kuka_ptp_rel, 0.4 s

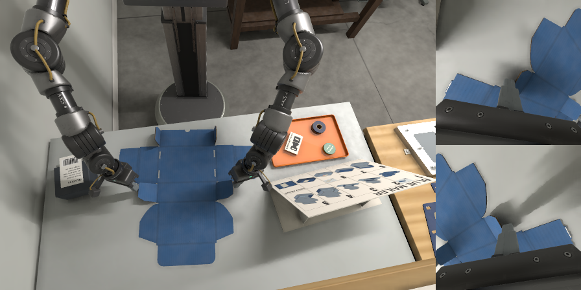R joints 78 14 -115 48 -39 11 -28, 704 -165 48, 26 27 -93, -29 -90 -34, 0. L joints 77 20 -112 52 -40 9 -30, 697 214 48, 26 -26 -93, 32 -89 34, 0. Torso joints 824. Base. Camera 862 101 910, -35 5 -94, 2 100 4

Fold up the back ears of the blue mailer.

R: PTP_REL {A1 0.26, A2 -2.14, A3 1.10, A4 0.25, A5 0.76, A6 0.81, A7 -0.85}
R: GRIP(0.4)
L: PTP_REL {A1 0.22, A2 -1.71, A3 1.13, A4 1.30, A5 1.05, A6 -0.04, A7 -0.85}
